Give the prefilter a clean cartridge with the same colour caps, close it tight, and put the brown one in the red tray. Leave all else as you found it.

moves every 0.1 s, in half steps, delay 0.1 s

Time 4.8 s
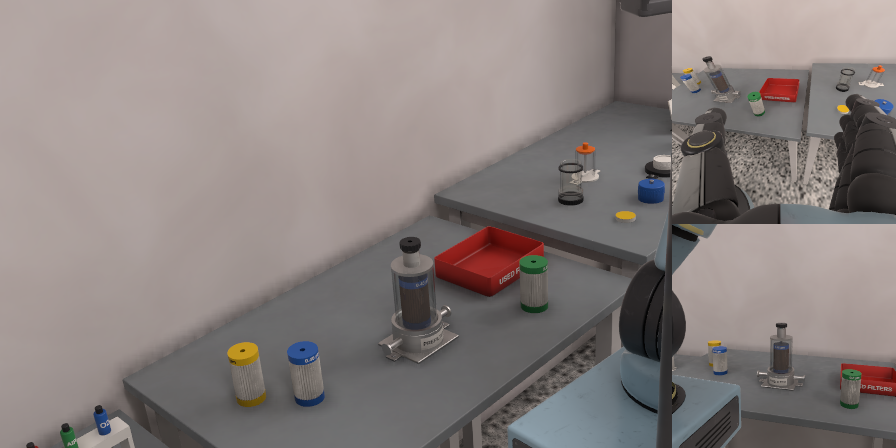C525 R657672633421531553559512580152t500408676i530590678m500590678r470590678e650562555

hold
R490498500496500499500t500503500i500497500m500497500r500497500
R474498499490502498500t500507500i500493500m500493500r500493500
R445496497480506498500t500510500i500490500m500490500r500490500
R420494494472510496500t500510499i500490499m500490499r500490499
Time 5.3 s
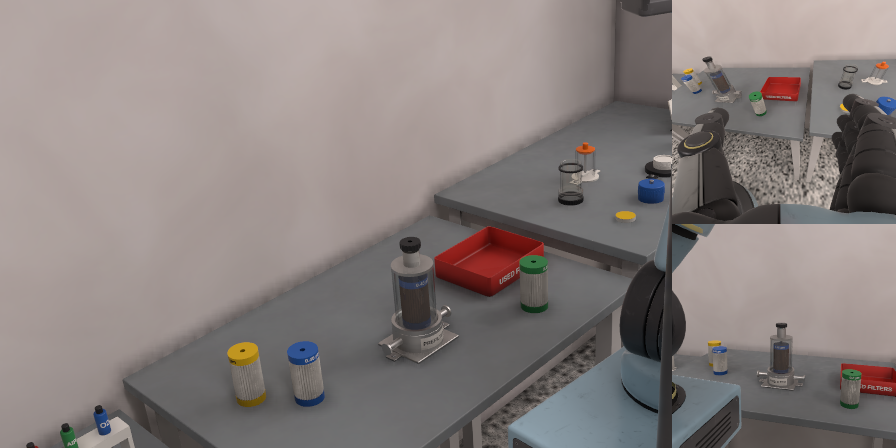C525 R653672633422534552560515579148t500413677i530585679m500585679r470585679e648561555

R399492494464512495500t500509499i500490499m500490499r500490499
R387492493461514492500t500507500i500490500m500490500r500490500
R383492492459514492500t500507500i500490500m500490500r500490500
R381492492459516492500t500507500i500489500m500489500r500489500
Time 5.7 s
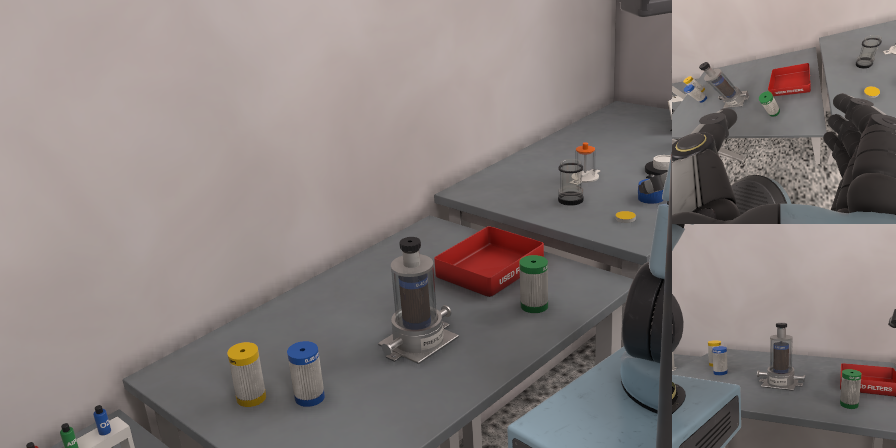C525 R633671632428549549567531567125t500423676i530571678m500571678r470571678e631551547

R381490492459518490500t500507500i500489500m500489500r500489500
R381492494461520490500t500508499i500489500m500489500r500489500
R383492494463522490500t500508499i500489500m500489500r500489500
R387492495463524490500t500509499i500488500m500488500r500488500
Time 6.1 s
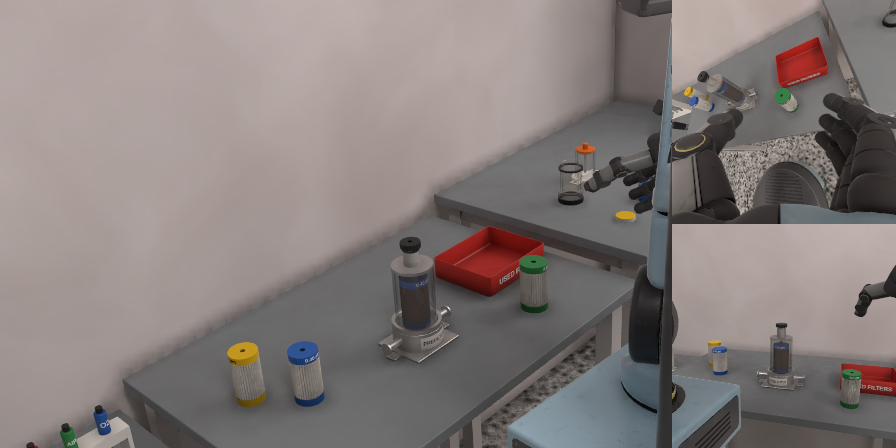C525 R609670630437566542577543547102t500432676i530558678m500558678r470558678e613543534

R391492494466522489500t500509500i500488500m500488500r500488500
R397492493469522490500t500510500i500488500m500488500r500488500
R403494494471522490500t500511500i500495500m500495500r500495500
R409496496473522490500t500510500i500495500m500495500r500495500
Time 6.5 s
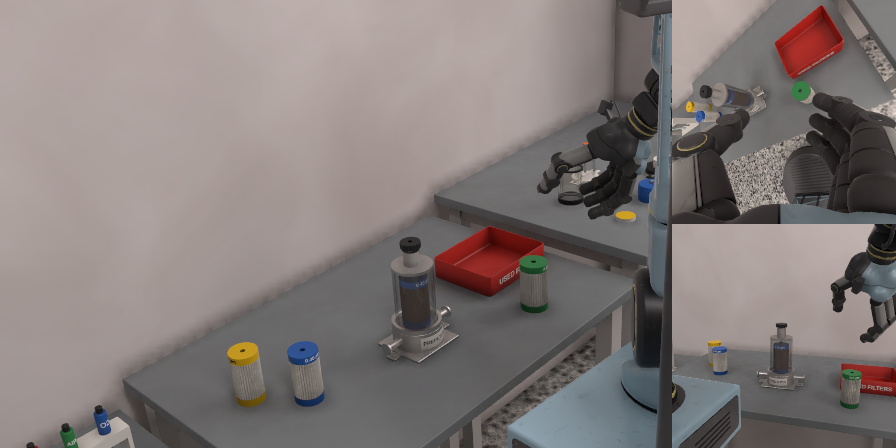C525 R588669629449578535586546523078t500442676i530544678m500544678r470544678e603540521

R413496496476520489500t500510500
R415496497478520489500t500510500i500498500m500498500r500498500
R417494497480520490500t500505500i500497500m500497500r500497500
R419496496480522490500t500501500i500499500m500499500r500499500
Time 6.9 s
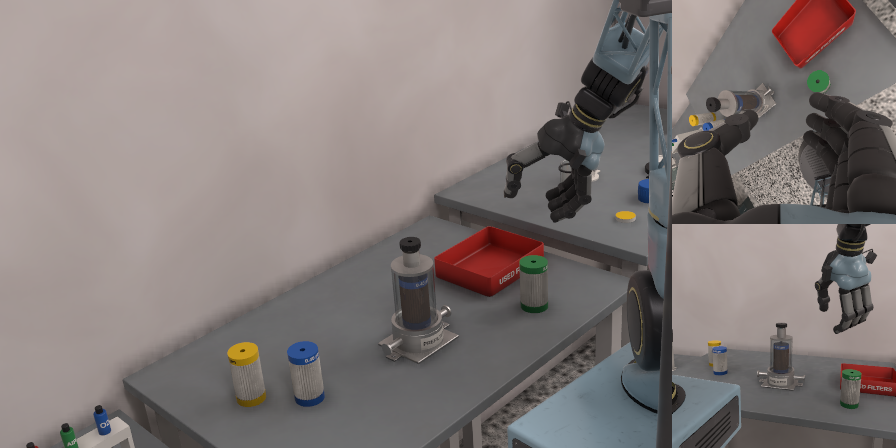C525 R571668628459587528591542504064t500453676i530541678m500541678r470541678e598539517

R421496496480522490500t500502500
R421496496482522490500t500505500i500498500m500498500r500498500
R421498496482522490500t500501500i500501500m500501500r500501500
R421498496482522488500t500502500
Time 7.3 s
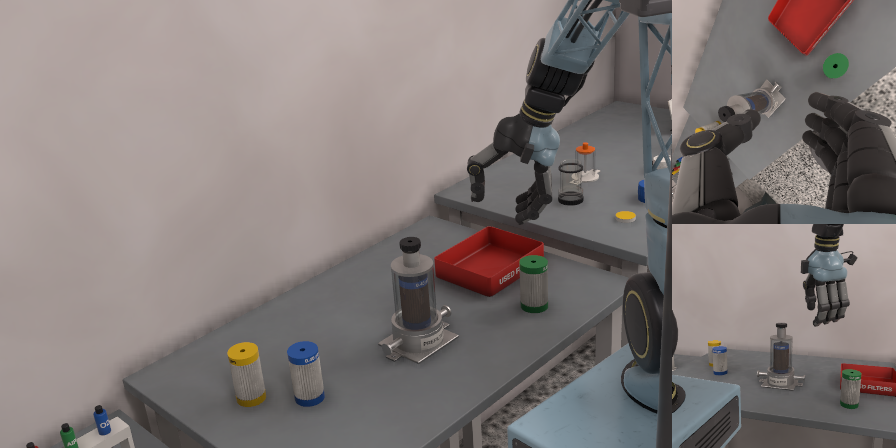C525 R555668627469593521593534485060t500456676i530540678m500540678r470540678e596539518

R417496497482524488500
R413496496482524486500
R409496496482526486500
R403500496481528484500e469514563
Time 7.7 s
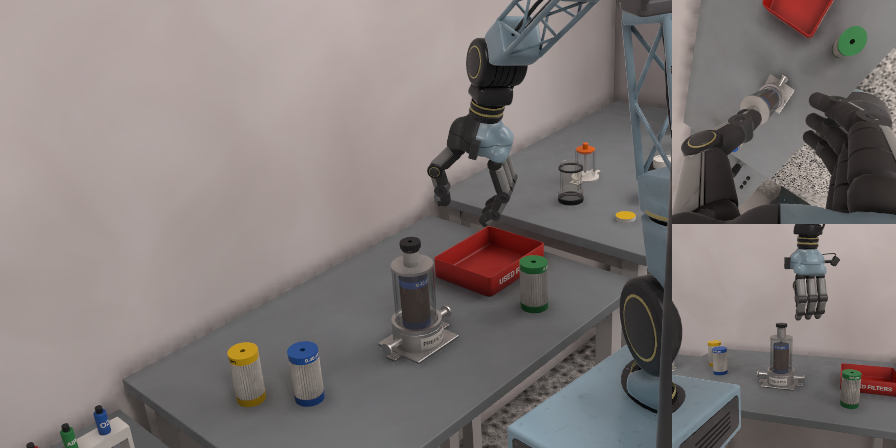C525 R538667626481597513591523466060t500457676i530541678m500541678r470541678e592540525

R398502498481530482500
R400504498484530480500
R409508496487528483500
R434514495491522486500
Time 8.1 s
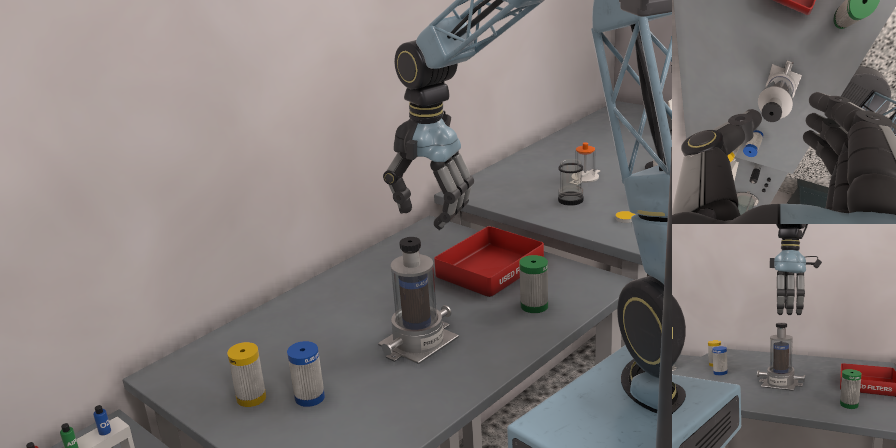C525 R518667625495600504584506446060t500457676i530541678m500541678r470541678e584544538

R462516498494514491500
R486510499
hold
R500500498500500502500
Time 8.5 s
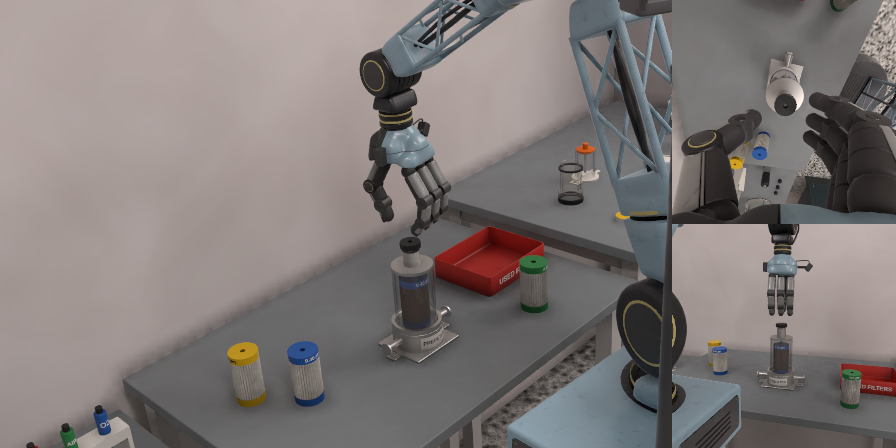C525 R511670624501600500579499439060t500457676i530541678m500541678r470541678e576547546

R500500500
Ri500499500m500499500r500499500
R502510500t500504500i500496500m500496500r500496500
R502524498t500508500i500492500m500492500r500492500
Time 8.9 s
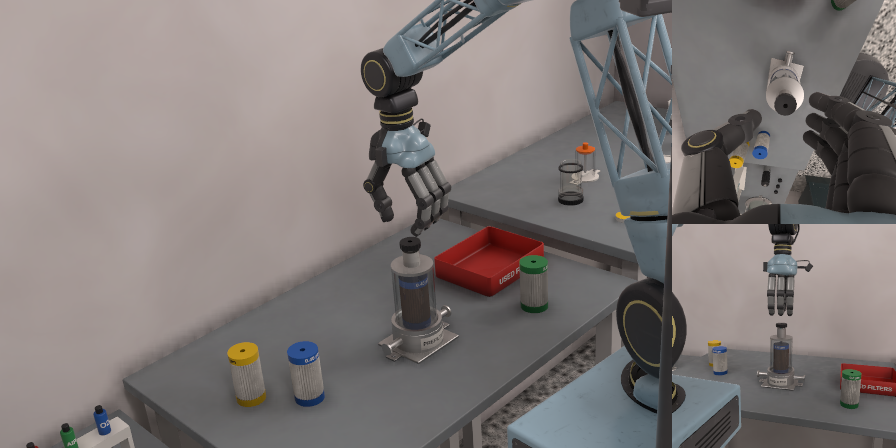C525 R511670624500600500579500439060t500457676i530541678m500541678r470541678e576547546

R502540498t500511500i500490500m500490500r500490500
R502546498t500512500i500489500m500489500r500489500
R502546498t500512500i500489500m500489500r500489500
R502540498t500512500i500488500m500488500r500488500
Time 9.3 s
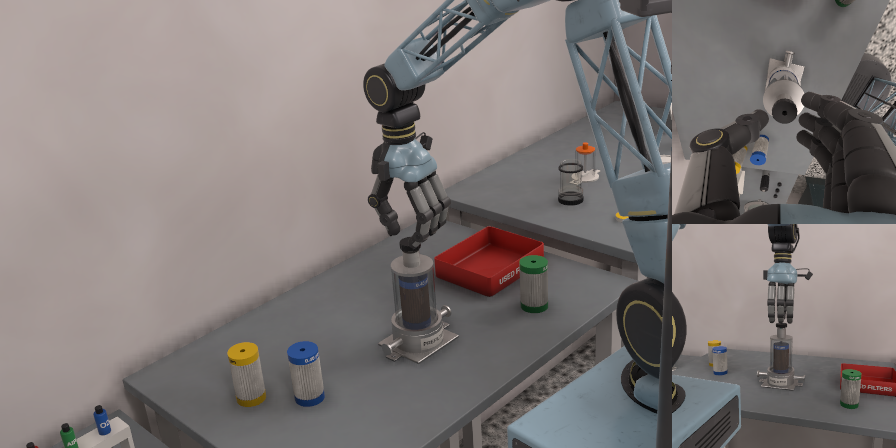C525 R512677624500600500579500439037t500468676i530529678m500529678r470529678e575549548

R500526498t500512500i500489500m500489500r500489500
Rt500504498i500500499m500497498r500500499
Rt500505497m500496497
R502504498500498500500i500504499m500495497r500504499
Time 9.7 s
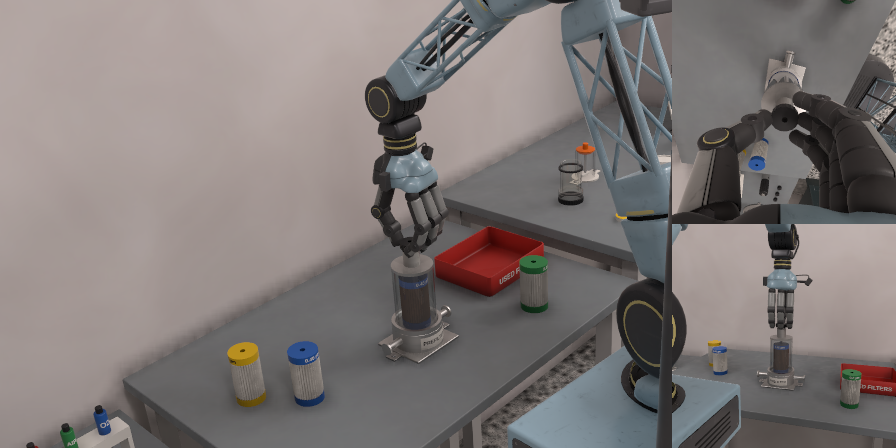C525 R512681624500600500579500439032t500472677i530521678m500528679r470521678e574550550

R502502498500474500500t500506498
R502502498500438500500m500494499e516502513
R500502498498412500500t500508498i500498500m500493499r500498500
R502500498498404500500t500509498m500493499
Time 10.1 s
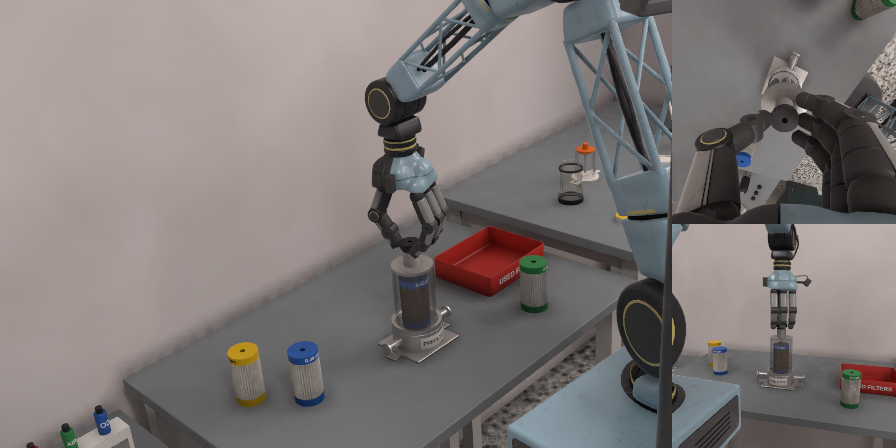C525 R512682624500600500593500462032t500472675i530523677m500528678r470523677e575550551

R502500500498404502500t500510497i500497499m500492498r500497499
R502500500500406502500t500510497i500497499m500491498r500497499
R502500500500404502500t500511497m500490498e523504517
R502500500500404500500i500498500m500489498r500498500
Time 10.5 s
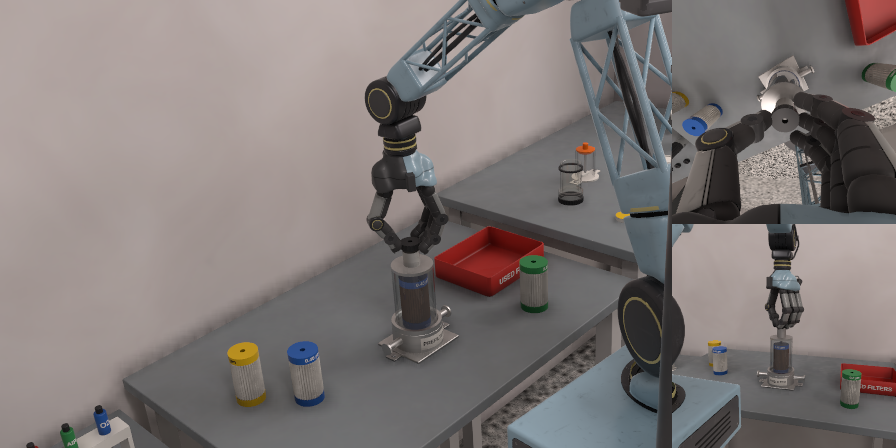C525 R512682624500600500596500526031t500473675i530520676m500528678r470520676e578550554

R502500500498402502500t500512496i500498500m500488497r500498500
R502500500498402502500t500513496i500498500m500488497r500498500
R502502502500400502500t500514495i500497499m500487496r500497499e527508520
R502502502500400502500t500515495m500486496
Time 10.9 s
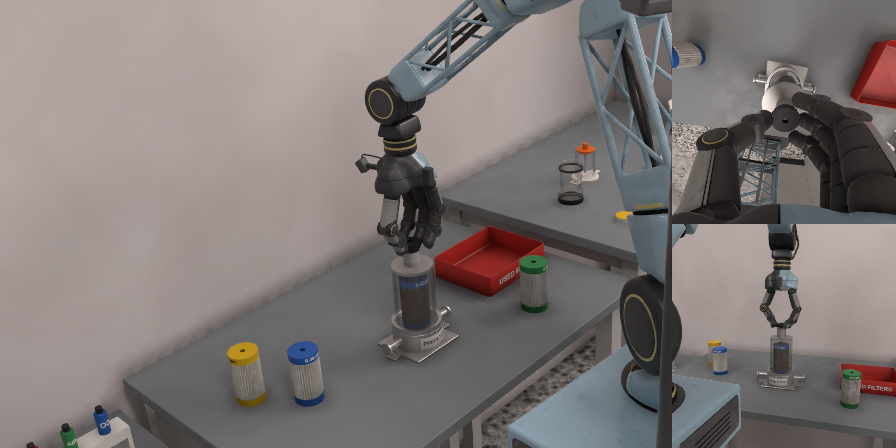C525 R512682623500600500558500581030t500474676i530518676m500528678r470518676e583551557

R502500502500402502500t500516494i500498499r500498499
R500500502498402502500e527510526
R500500502498402502500
R499502504498400502500t500517494i500498500m500484496r500498500
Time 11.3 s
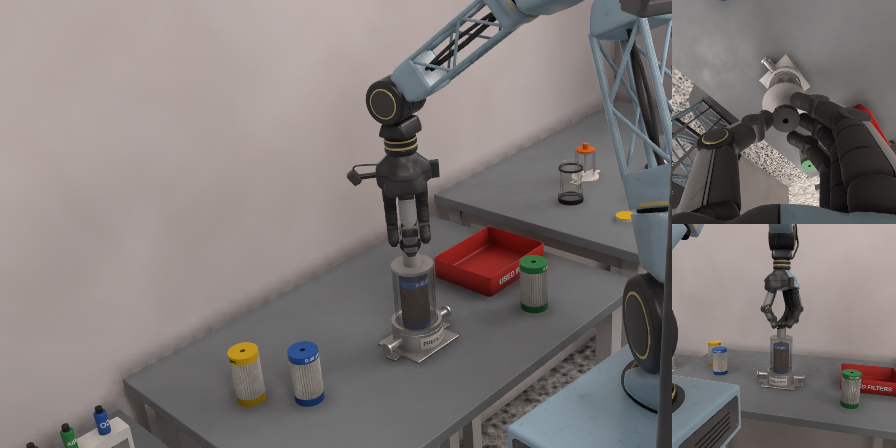C525 R512682623500600500493500600030t500474675i530516675m500528678r470516675e588553561

R499500504500400502500e532516531
R497500504500398502500t500519494i500498500m500483496r500498500
R497502504498398502500t500520493
R496502501498396500500i500498499m500483495r500498499e535522540
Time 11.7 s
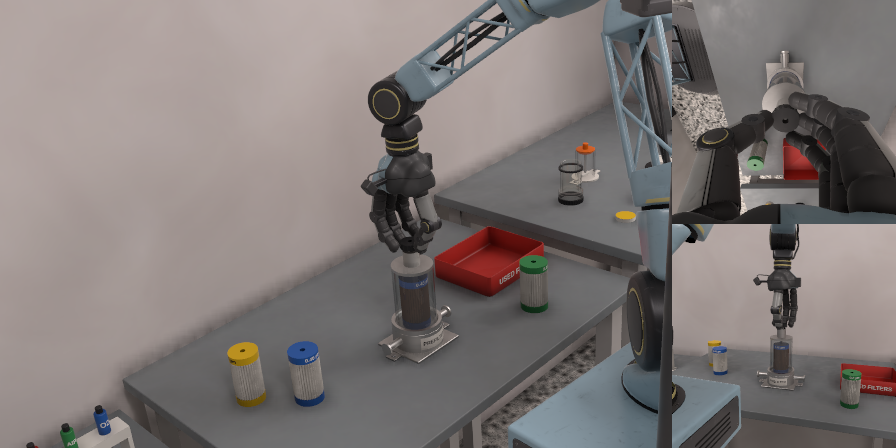C525 R512682623500600500431499572030t500474676i530514675m500528678r470514675e594555566

R496502501500396500500t500521492m500482495
R496502501500396502500t500522491i500498499r500498499
R494502501498396502500m500481495e540534545
R494502501498396500500
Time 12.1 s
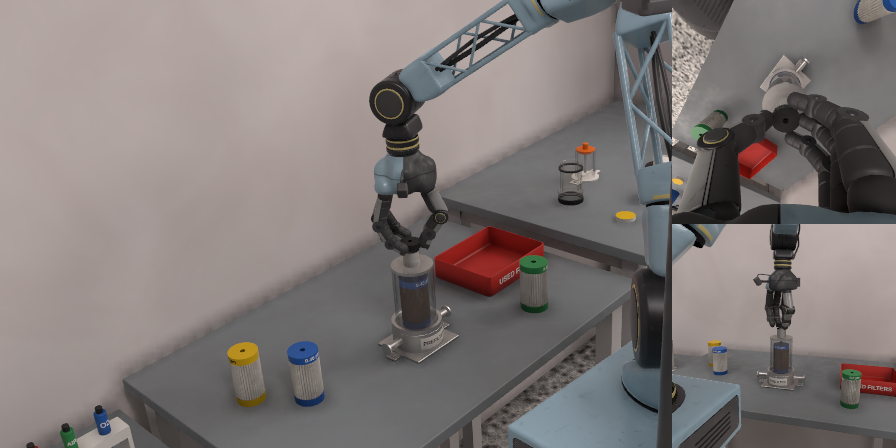C525 R513682624500600501400500509030t500475675i530512674m500528678r470512674e601559573

R494502499498396500500t500523490i500499499m500480494r500499499e539542551
R495502497500396500500
R495502497498398500500t500525490i500498500m500479494r500498500
R495502497498396500500e535548550
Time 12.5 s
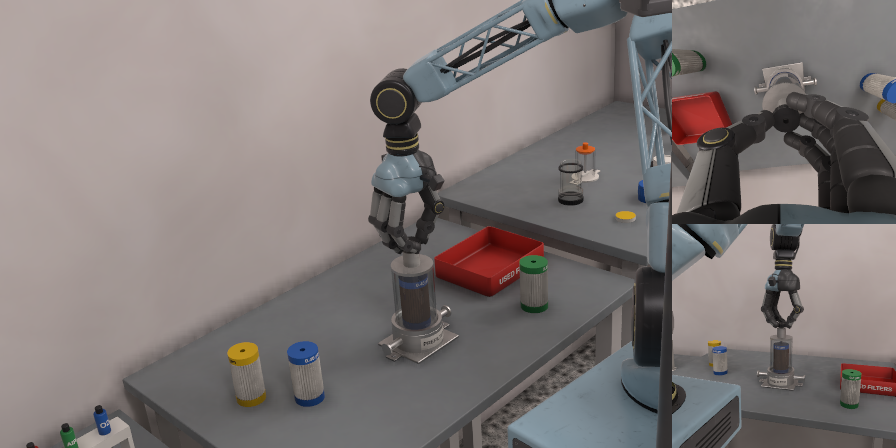C525 R513682624500600500419500441029t500475675i530511673m500528678r470511673e610567582

R495502495498396500500i500499500m500478493r500499500
R495502495500396502500e535554550
R495502493500396500500
R497502493500396500500e527558546
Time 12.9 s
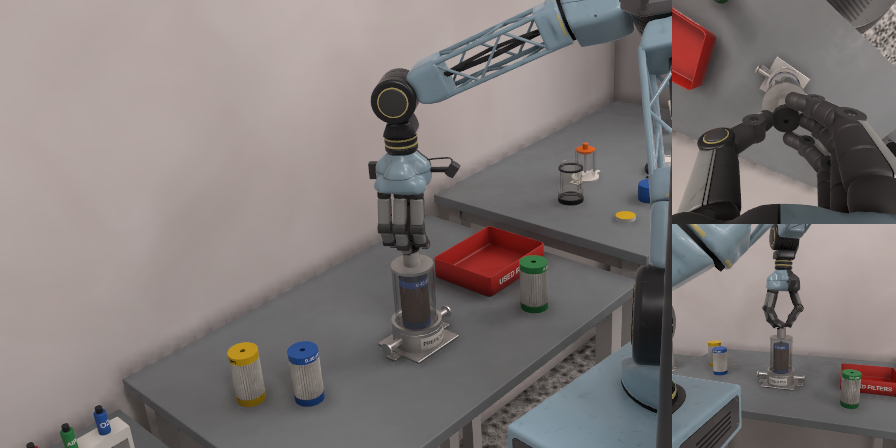C525 R512682625500600500478500402029t500476675i530510674m500529678r470510674e617576591

R497502493500398500500
R497502493500400500500
R499504494498400500500e518558541
R499504494498400500500
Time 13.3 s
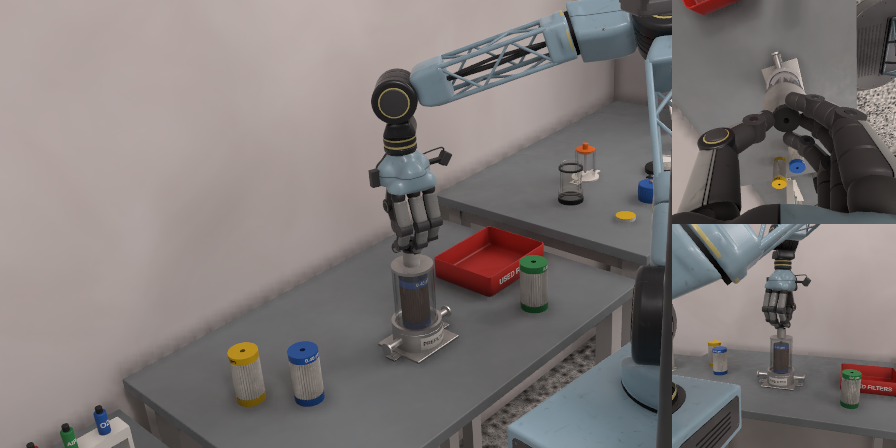C525 R512682624500600500547500412029t500476675i530510674m500529678r470510674e622587600

R501502494500402500500e517560538
R501502494500404500500
R503504496500408500500
R503504496500438500500
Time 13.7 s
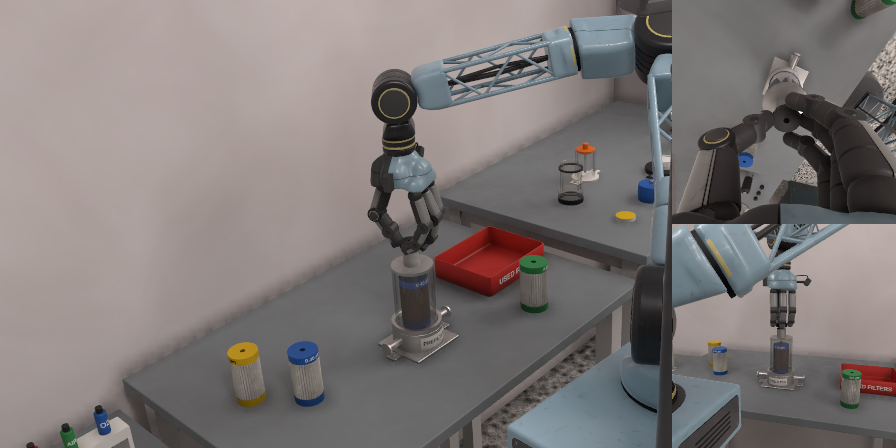C525 R511682624500600500592500460029t500476675i530510674m500529679r470510674e625599607

R503504496500474500500
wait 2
Rt500513496m500487497
Rt500501500m500498500
Rt500499500m500501500
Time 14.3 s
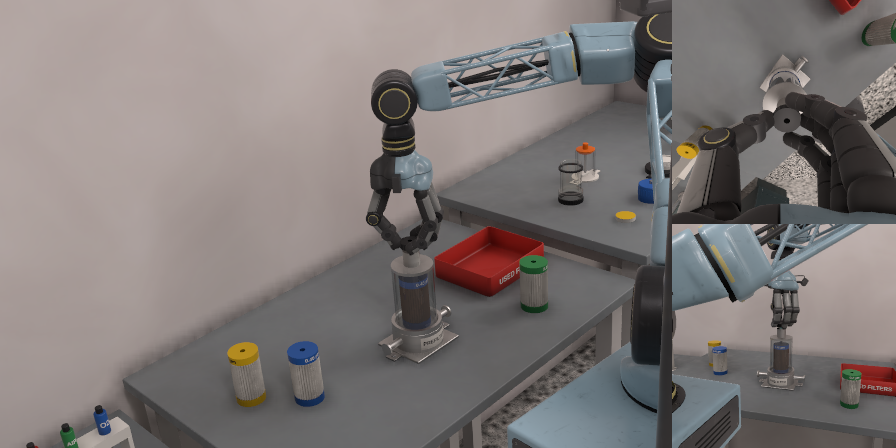C525 R511682624500600500598500479030t500476675i530510674m500530679r470510674e626602609

R504502499500502500500i500501500r500501500
R502500498t500500499i500502500m500501500r500502500
R502498498500510500500t500500499i500503500m500501500r500503500
R502498498500540500500t500497499i500505500m500504500r500505500e496482489
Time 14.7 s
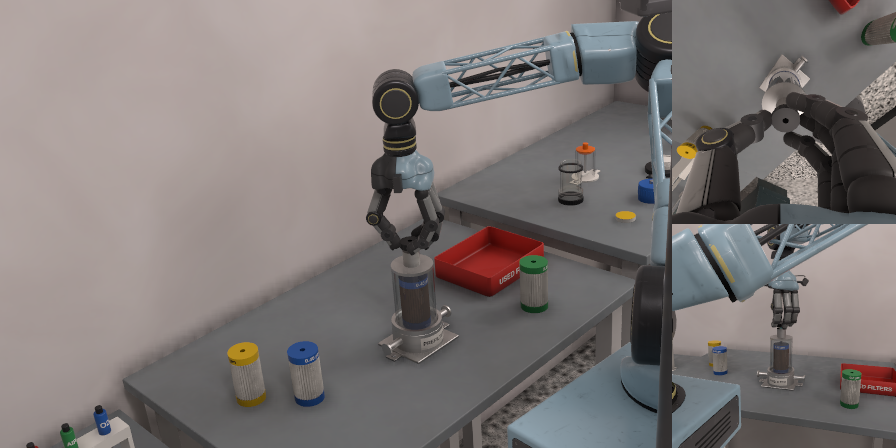C525 R512681624500600500598500478034t500473676i530511674m500531679r470511674e626602609

R502498500500572498500t500492500i500515503m500507500r500515503
R500498500500592498500t500490500i500518504m500507500r500518504e487452473
R500498500500598500500t500490500i500516503m500504499r500516503
R500500500500600500500t500496500i500509502m500500499r500509502
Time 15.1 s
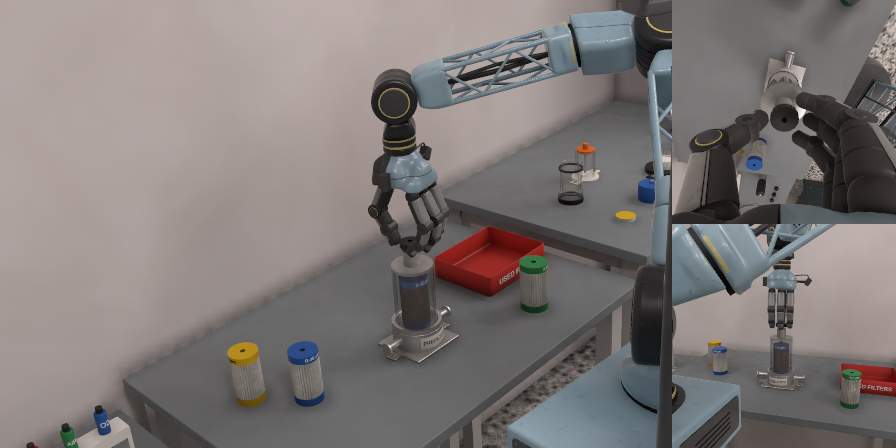C525 R512681624500600500575500434049t500465676i530526677m500537679r470526677e624596606

R502498500500600500500t500500501i500505501m500498499r500505501e483444464
R498498500502598498500m500497500
R500500500502600498500t500502500m500497500
R500500500500602500500e474448458
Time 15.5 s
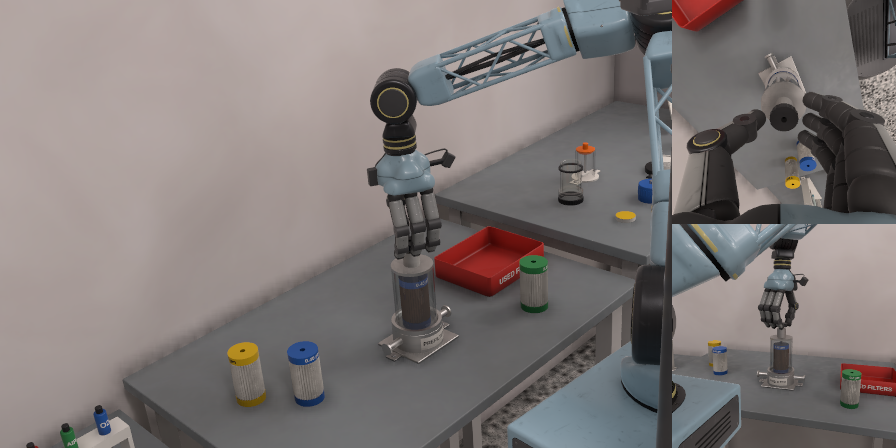C525 R512681624501600500516500401049t500463676i530533678m500536678r470533678e621585598

R500498500500602500500
R502498500500602500500e472452457
R500498500502602498500
R500500500502604498500e466454454
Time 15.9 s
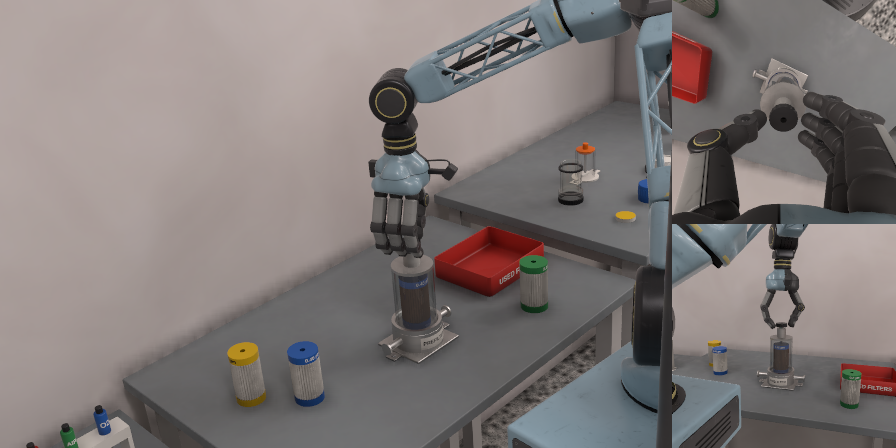C525 R512681624500600500447500415047t500464676i530533678m500534678r470533678e615574589

R500500500500604500500
R502500500500602500500
R502498500500602500500
R500498498502602498500e462466457
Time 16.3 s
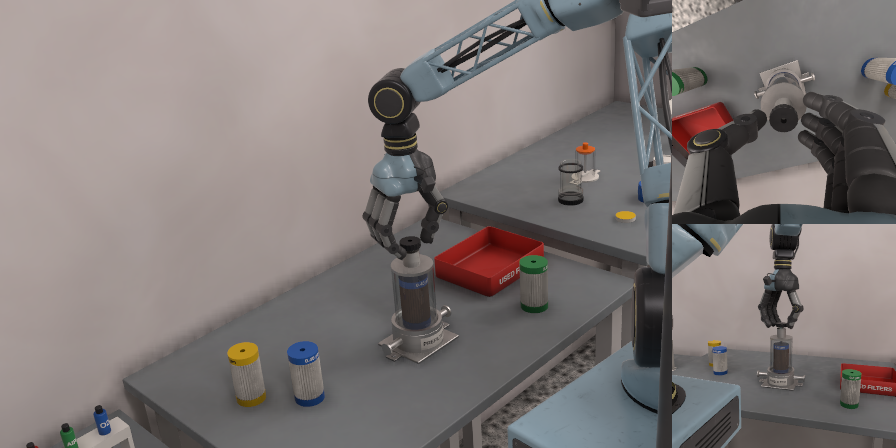C525 R512681624500600500404500471047t500464676i530533678m500534678r470533678e608565580

R500498498500604498500
R500500500500604498500
R500500500500604500500
R498500500502602500500e466478465
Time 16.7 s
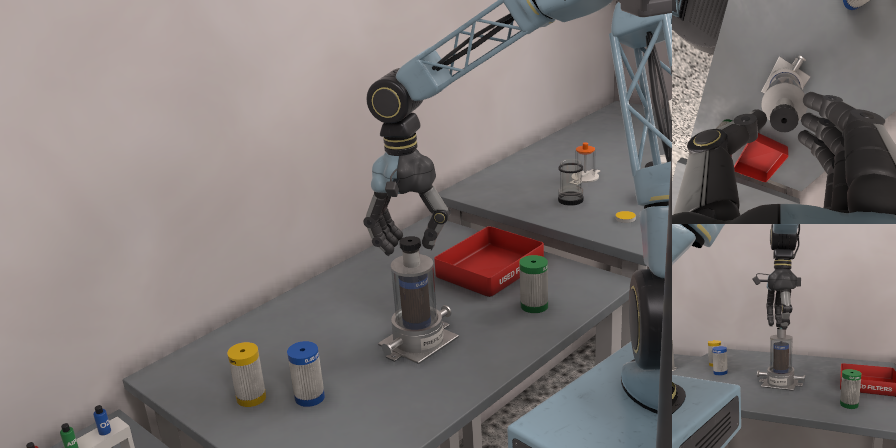C525 R512681624500600500409500542047t500464676i530533678m500534678r470533678e600559572

R502498500502600498500
R500500500500600498500
R500500500500600498500e471486474
R500500498502598500500
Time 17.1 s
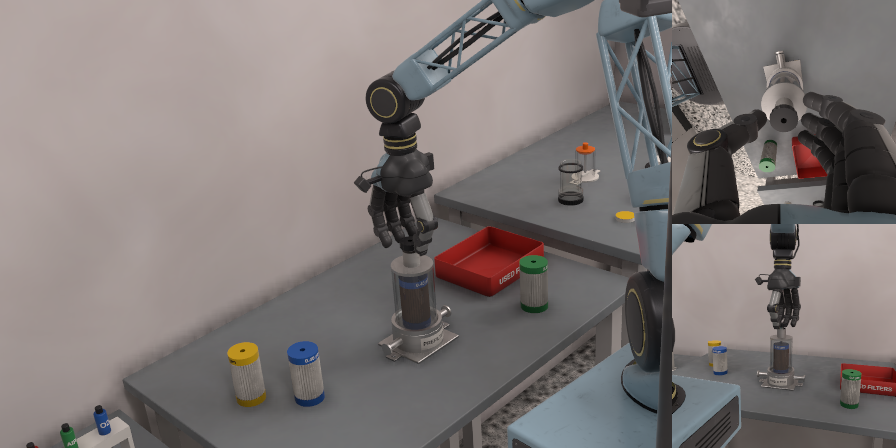C525 R512681624500600500458500591047t500464676i530533678m500534678r470533678e592555565

R500498500502598500500
R500498500502598498500
R500500500500598498500e477494483
R500500500500598498500
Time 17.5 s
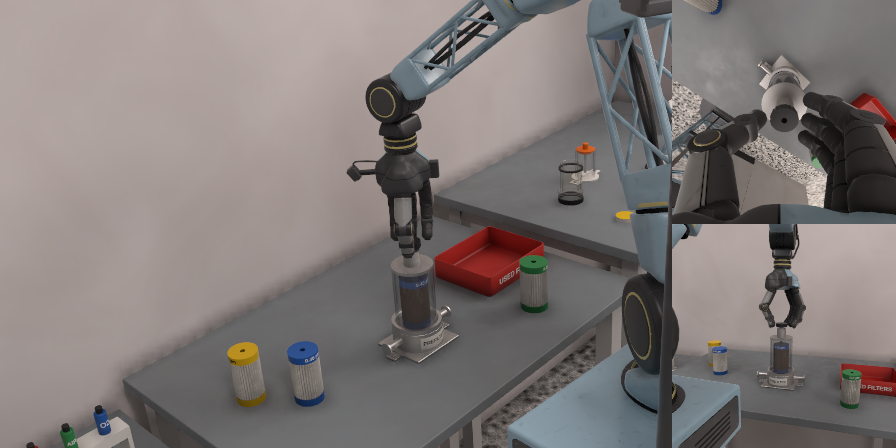C525 R512681624500600500525500597047t500464676i530533678m500534678r470533678e587552560

R500500498500596500500
R500500500502596500500
R500500500502594498500
R500500500500594498500e482496486
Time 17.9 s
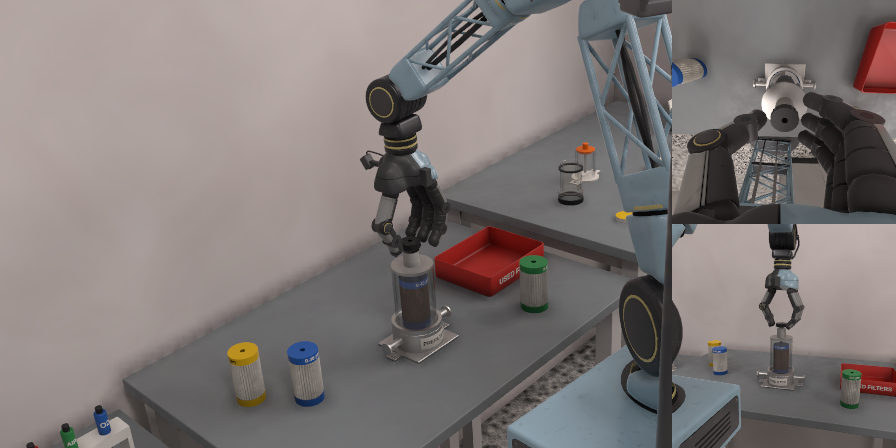C525 R512681624500600500580500560047t500464676i530533678m500534678r470533678e582551556

R498500500500594498500
R502500500500596498500
R500498500502594498500
R500500500502594498500e486496489
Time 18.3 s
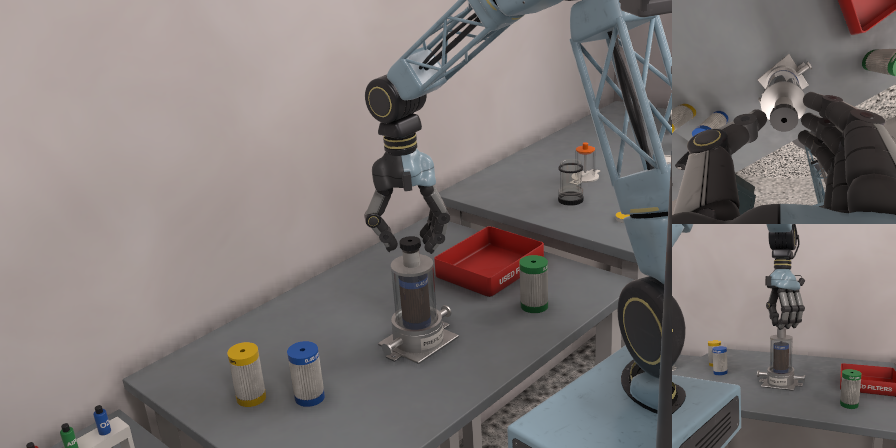C525 R512681624500600500600500497047t500464676i530533678m500534678r470533678e578550553

R500500500502594500500
R502500500500570500500
hold
hold
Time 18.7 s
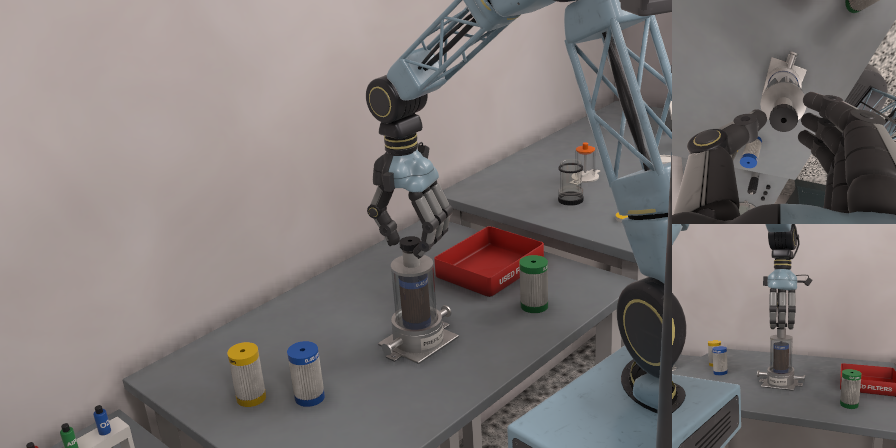C525 R512681624500600500584500446047t500464676i530533678m500534678r470533678e575549551

R500500500500500500500
R500500500
hold
Rt500502500i500498500m500498500r500498500
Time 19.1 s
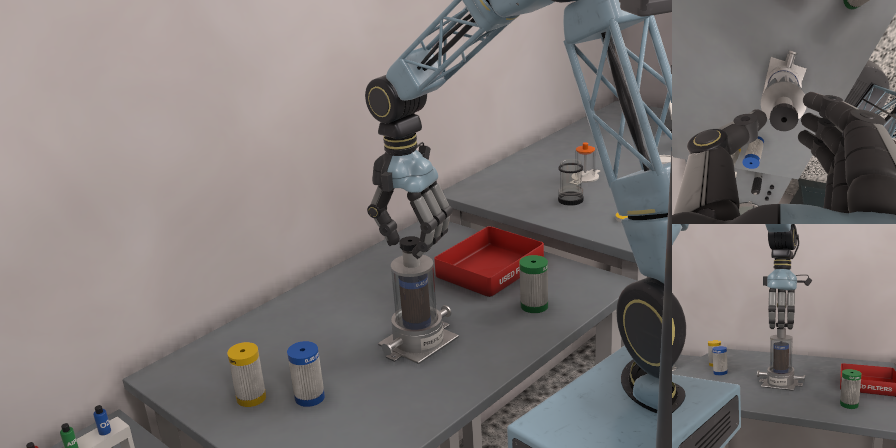C525 R512681624500600500583500445047t500464676i530533678m500534678r470533678e575550551

R500500500500498500500t500506500i500494500m500494500r500494500
Rt500509500i500491500m500491500r500491500
Rt500510500i500495500m500490500r500495500
R500500500500498500500t500505500i500495500m500501500r500495500
Rt500501500i500499500m500499500r500499500
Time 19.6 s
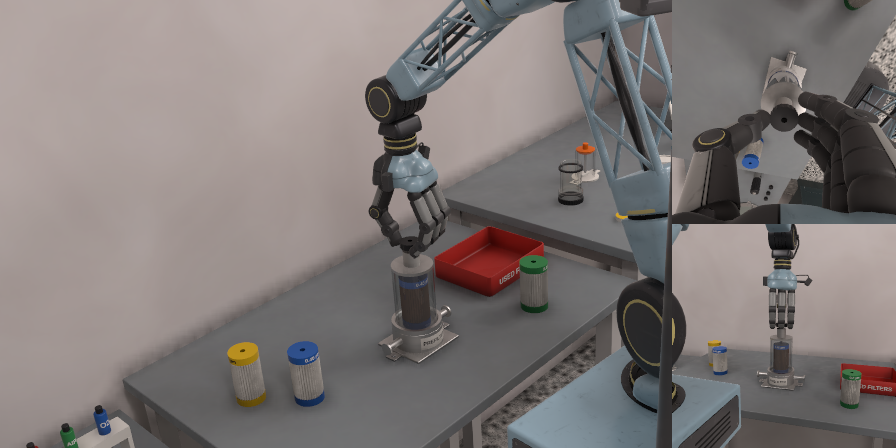C525 R512681624500600500584500446035t500470676i530526678m500529678r470526678e575550551

R502500500500496500500t500504498i500498499m500496498r500498499
R502498498500490500500t500508497i500498499m500493498r500497499
R500498500500474500500t500510497i500497499m500493498r500497499
R500498500500446500500
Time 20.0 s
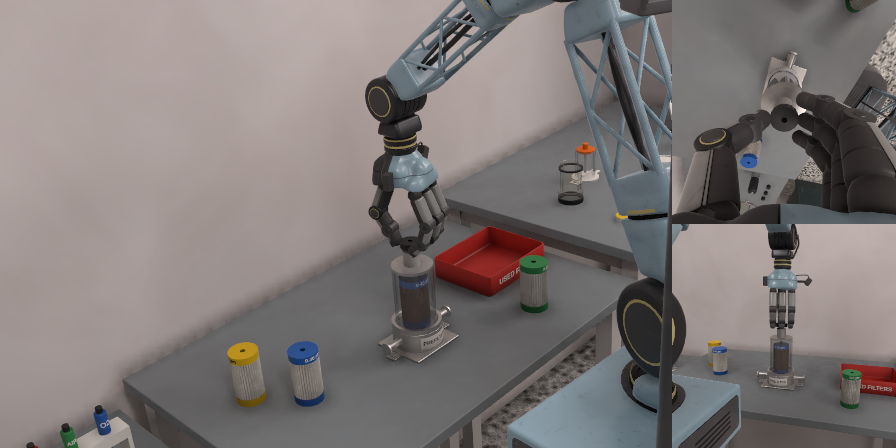C525 R512681624500600500586500449035t500470676i530524677m500529678r470524677e575550551

R502498498500422500500i500498500m500493499r500498500
R502498498500408502500i500498500m500492499
R502498500498402502500t500510497e523504517
R502500500498402502500m500491498r500499500
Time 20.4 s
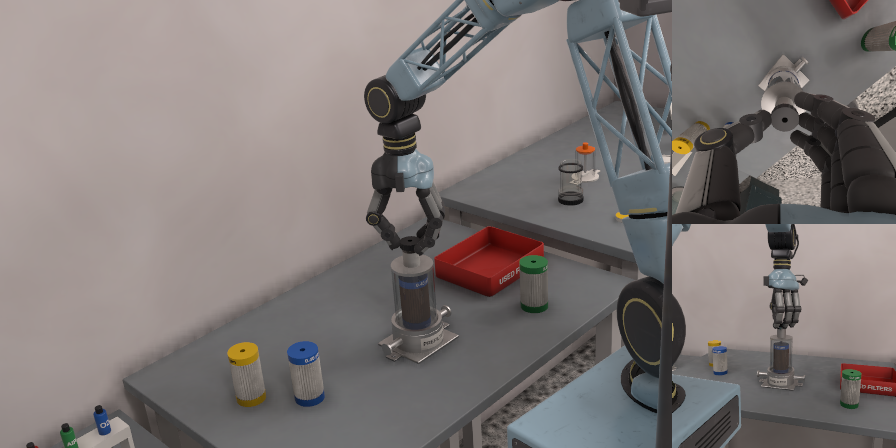C525 R512681624500600500600500493034t500471676i530521677m500529678r470521677e577550552

R502500500500402502500i500499500
R502500500500402502500r500499500
R502500500500402502500e525506519
R500500502500402502500
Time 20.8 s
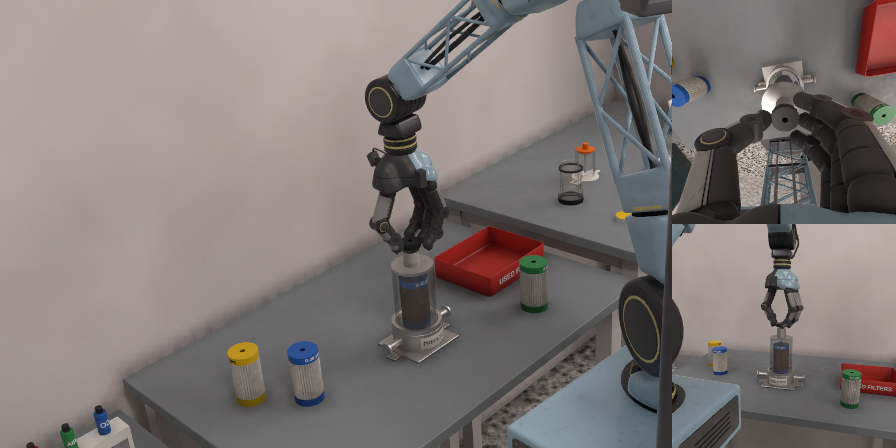C525 R512681623500600500581500558034t500472676i530520677m500529679r470520677e581551555

R502500502500402502500
R500500502498402502500e526508522
R500500502498402502500
R500500502498402502500
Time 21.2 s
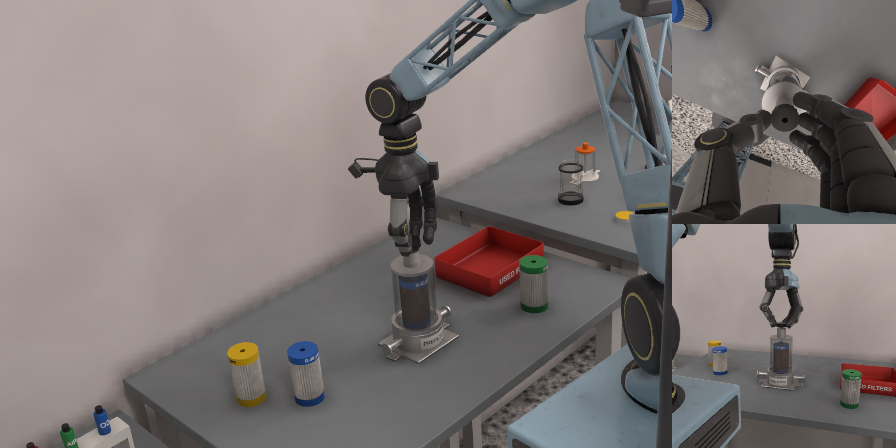C525 R512681623500600500527500596034t500472676i530520677m500529679r470520677e586552559

R500500502500404502500e529510526
R500500502500402502500
R500500502500400502500
R498500502498398500500e534518534
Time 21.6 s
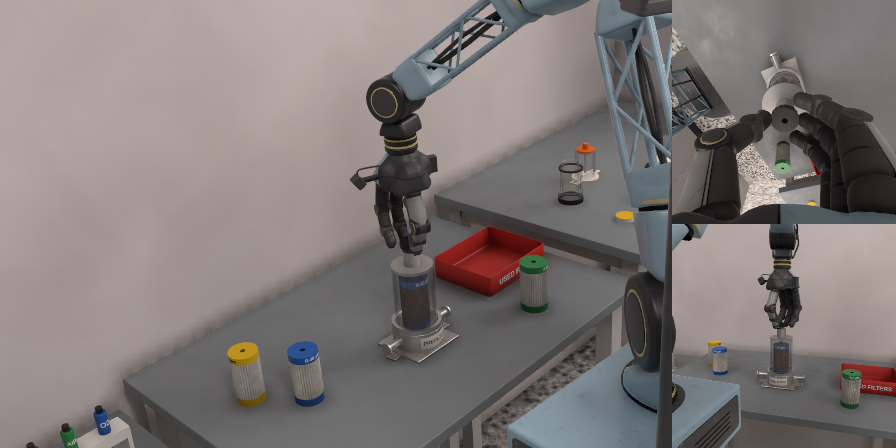C525 R512681624500600500460500592033t500472676i530520677m500529678r470520677e592554564

R498500502498398500500
R499500504498398502500t500510497i500499500m500492498r500499500
R500500502500398502500e539524537
R498500502500398502500
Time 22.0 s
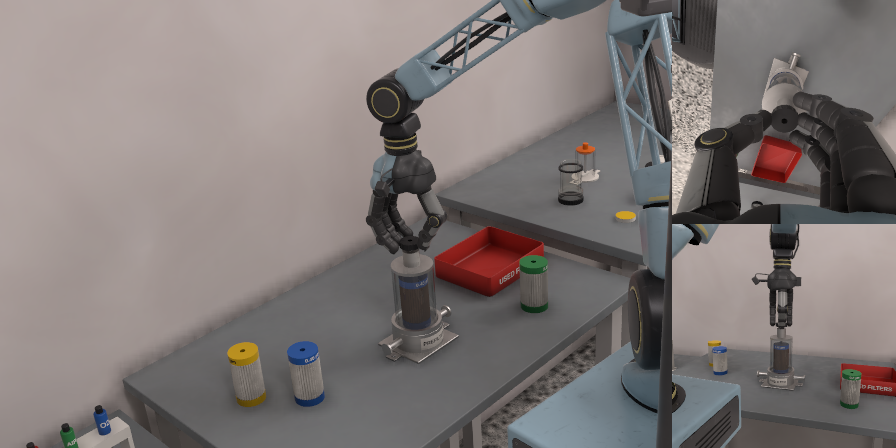C525 R512681624500600500410500544032t500472676i530520677m500527678r470520677e598557570

R498500502500396500500
R498500502498394500500e539536547
R496500501498394500500
R496500501498394502500e543546552
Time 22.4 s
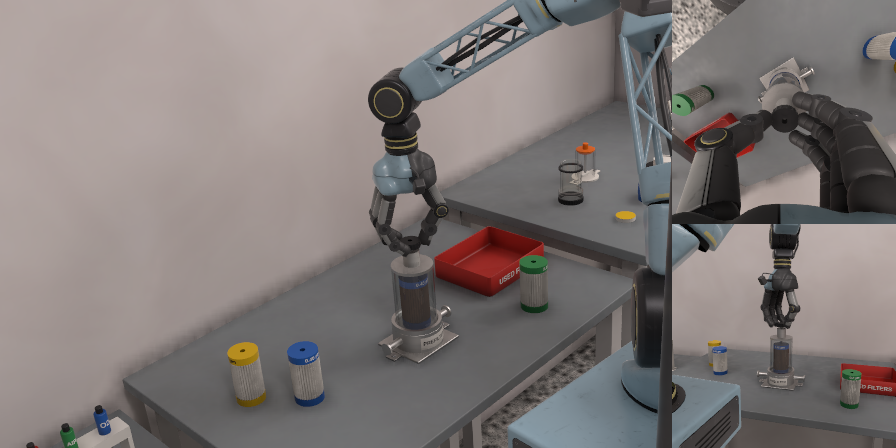C525 R512681624500600500404500473032t500472676i530519677m500527678r470519677e606563578

R496500499500394502500
R496500499500396502500e539550549
R496500499500398502500
R496500497498398500500
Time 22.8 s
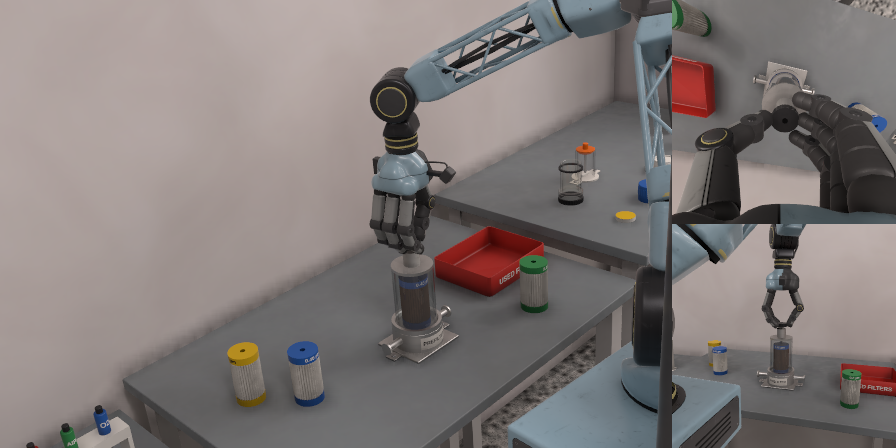C525 R512681624500600500446500416031t500473676i530519677m500528678r470519677e614572587

R496500497498398500500e529558549
R495502497500398500500m500491498
R496500497500400502500
R497500495500402500500e520556541
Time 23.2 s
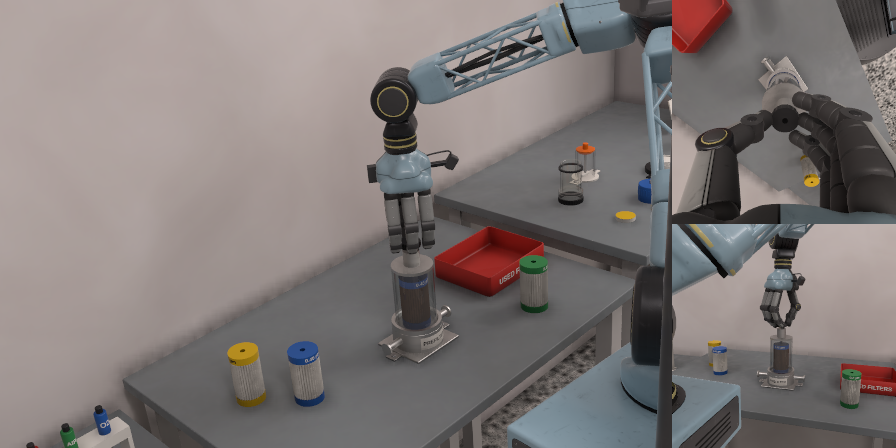C525 R512681624500600500514500401031t500473675i530519677m500528678r470519677e620583597

R497502495498402500500
R497502495498402500500
R499502496498402500500e513558535
R499502496500402502500
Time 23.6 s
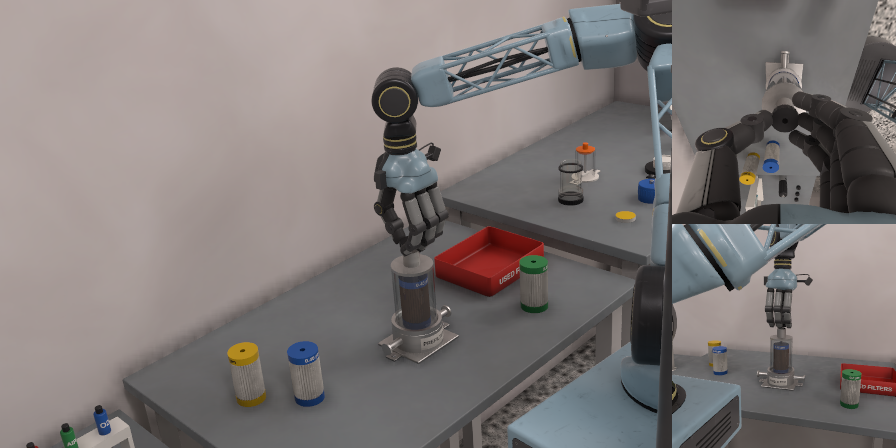C525 R512681624500600500573500432031t500473675i530519677m500528679r470519677e624594604

R498502498500426502500
R499502496500462500500
hold
hold
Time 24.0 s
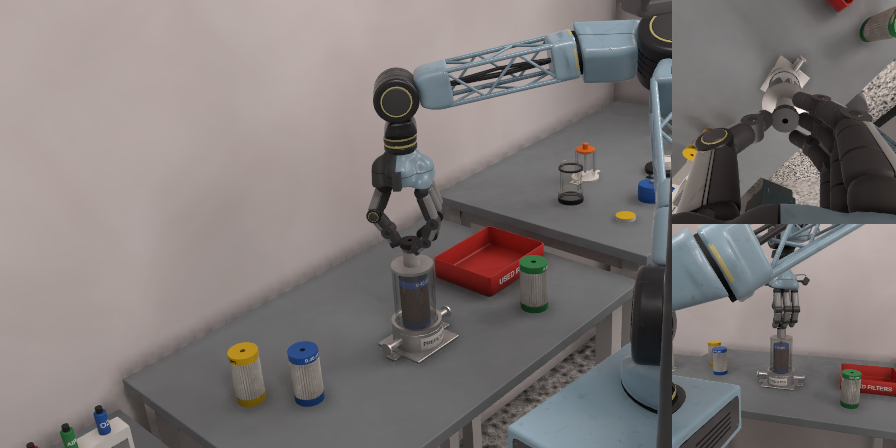C525 R512681624500600501597500475031t500473675i530519677m500528679r470519677e626602609

Rt500508498
Rt500504499m500496499
Rt500499500m500500501
R500500498498502500500i500501500m500501500r500501500
R500500498498508500500t500499500
R500500498500538500500i500502500m500501499r500502500e496482491
R498500498500572500500t500499500i500503500m500502500r500503500
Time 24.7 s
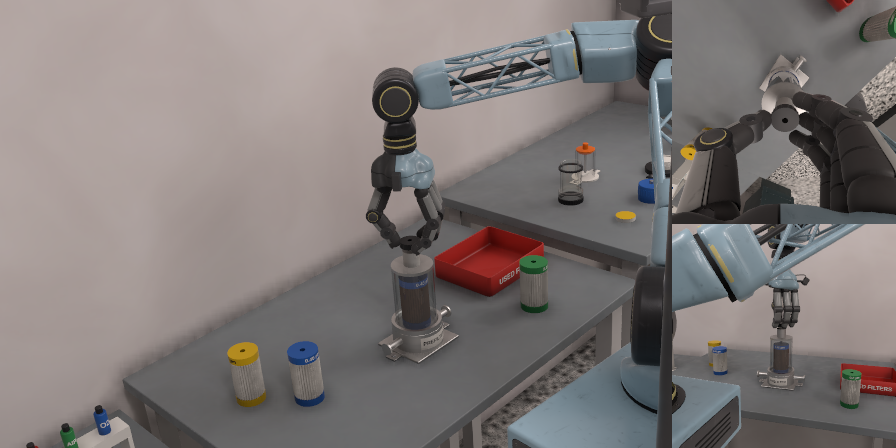C525 R512681624500600500597500474034t500472676i530519677m500530679r470519677e626602609

R500500500502592498500t500495500i500507500m500505500r500507500e488450471
R500498500500598498500t500491500i500512501m500508500r500512501
R502498500500598500500t500490500m500504499
R500498500500598500500t500496500i500507501m500500499r500507501e483444464
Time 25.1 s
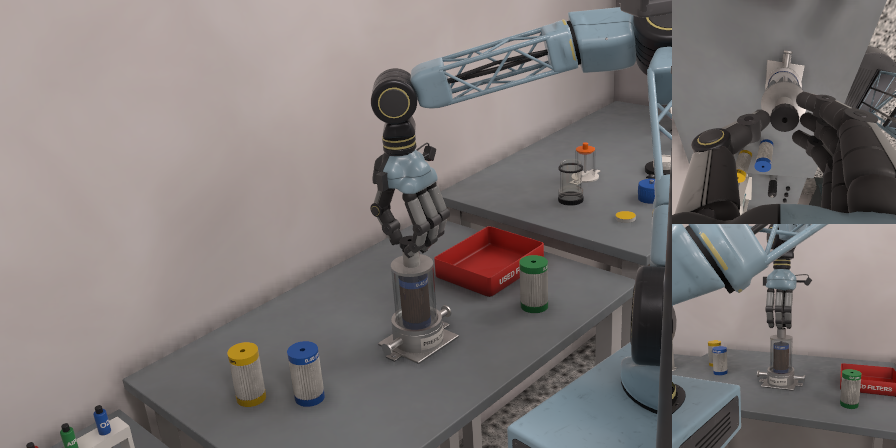C525 R512681624501600500568500427044t500467676i530526677m500534679r470526677e624593604

R500500500502598500500
R500500500502600498500t500502500m500498500r500502500e475446460
R502498500500602498500i500501500
R500498500500602500500
